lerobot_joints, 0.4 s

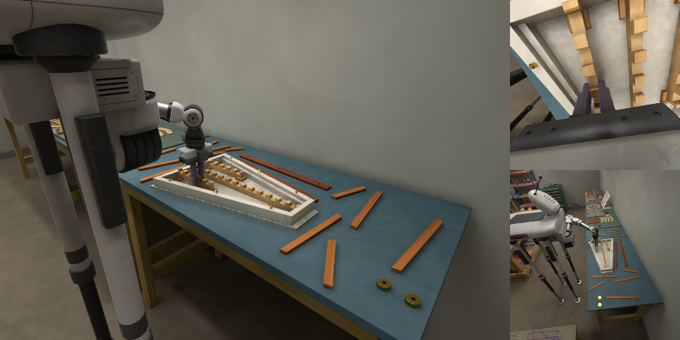R joints -97 103 97 136 86 76 -128, 528 166 42, -1 1 -100, 100 0 -1, 15. Torso joints 595. Base. Camera -29 -609 468, 68 62 -39, 67 -74 -1
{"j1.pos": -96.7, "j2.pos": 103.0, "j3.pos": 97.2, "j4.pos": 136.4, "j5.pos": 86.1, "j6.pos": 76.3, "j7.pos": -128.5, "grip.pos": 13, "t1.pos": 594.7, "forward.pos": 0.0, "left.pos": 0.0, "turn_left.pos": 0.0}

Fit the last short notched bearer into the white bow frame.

{"j1.pos": -96.3, "j2.pos": 102.4, "j3.pos": 98.8, "j4.pos": 136.3, "j5.pos": 87.8, "j6.pos": 75.5, "j7.pos": -128.7, "grip.pos": 0, "t1.pos": 594.7, "forward.pos": -0.1, "left.pos": 0.1, "turn_left.pos": 0.0}
